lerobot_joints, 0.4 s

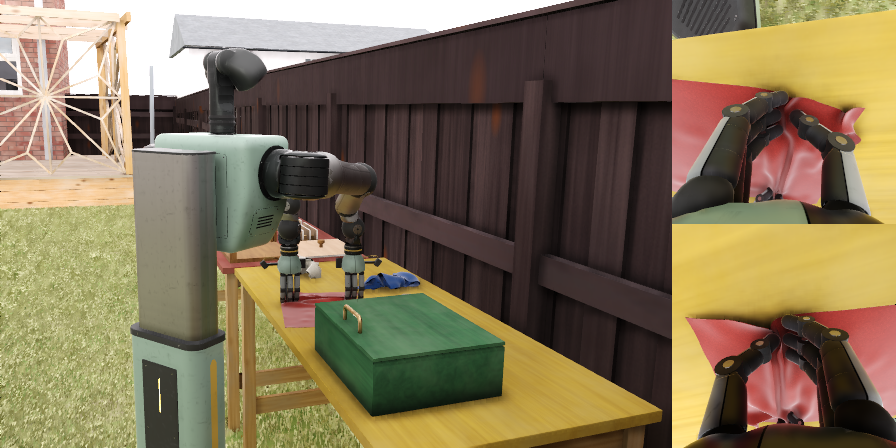R joints 86 -4 -122 45 -64 18 -76, 632 -38 19, -1 -2 -100, -75 -66 2, 2, tips 0 -14 145, 23 7 147, 0 6 147, -23 7 146. L joints 95 22 -127 97 -54 2 26, 496 127 19, -3 -1 -100, 75 67 -3, 8, tips 0 16 145, 23 -5 147, 0 -10 146, -23 -7 147. Torso joints 787. Base. Camera -1117 -1084 634, 83 53 -18, 54 -84 1
{"right_j1.pos": 85.5, "right_j2.pos": -4.1, "right_j3.pos": -122.2, "right_j4.pos": 45.3, "right_j5.pos": -64.5, "right_j6.pos": 18.2, "right_j7.pos": -76.5, "right_grip.pos": 2, "right_thumb_x.pos": 0.0, "right_thumb_y.pos": -14.1, "right_thumb_z.pos": 145.4, "right_index_x.pos": 23.0, "right_index_y.pos": 6.6, "right_index_z.pos": 146.8, "right_middle_x.pos": 0.0, "right_middle_y.pos": 5.9, "right_middle_z.pos": 147.2, "right_ring_x.pos": -23.0, "right_ring_y.pos": 7.2, "right_ring_z.pos": 146.3, "left_j1.pos": 95.1, "left_j2.pos": 21.6, "left_j3.pos": -126.9, "left_j4.pos": 97.0, "left_j5.pos": -54.4, "left_j6.pos": 2.2, "left_j7.pos": 25.9, "left_grip.pos": 7, "left_thumb_x.pos": 0.0, "left_thumb_y.pos": 15.5, "left_thumb_z.pos": 145.3, "left_index_x.pos": 23.0, "left_index_y.pos": -4.5, "left_index_z.pos": 146.9, "left_middle_x.pos": 0.0, "left_middle_y.pos": -10.4, "left_middle_z.pos": 146.4, "left_ring_x.pos": -23.0, "left_ring_y.pos": -6.5, "left_ring_z.pos": 146.8, "t1.pos": 787.1, "forward.pos": 0.0, "left.pos": 0.0, "turn_left.pos": 0.0}

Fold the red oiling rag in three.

{"right_j1.pos": 85.5, "right_j2.pos": -3.6, "right_j3.pos": -122.1, "right_j4.pos": 46.2, "right_j5.pos": -64.6, "right_j6.pos": 17.8, "right_j7.pos": -76.2, "right_grip.pos": 0, "right_thumb_x.pos": 0.0, "right_thumb_y.pos": -9.1, "right_thumb_z.pos": 144.1, "right_index_x.pos": 23.0, "right_index_y.pos": 2.9, "right_index_z.pos": 145.9, "right_middle_x.pos": 0.0, "right_middle_y.pos": 0.6, "right_middle_z.pos": 146.0, "right_ring_x.pos": -23.0, "right_ring_y.pos": 3.1, "right_ring_z.pos": 146.1, "left_j1.pos": 94.9, "left_j2.pos": 21.5, "left_j3.pos": -126.8, "left_j4.pos": 97.0, "left_j5.pos": -54.3, "left_j6.pos": 2.3, "left_j7.pos": 25.9, "left_grip.pos": 0, "left_thumb_x.pos": 0.0, "left_thumb_y.pos": 7.1, "left_thumb_z.pos": 144.4, "left_index_x.pos": 23.0, "left_index_y.pos": 0.4, "left_index_z.pos": 146.9, "left_middle_x.pos": 0.0, "left_middle_y.pos": -3.2, "left_middle_z.pos": 146.4, "left_ring_x.pos": -23.0, "left_ring_y.pos": -0.2, "left_ring_z.pos": 146.8, "t1.pos": 786.7, "forward.pos": 0.1, "left.pos": 0.2, "turn_left.pos": 0.0}
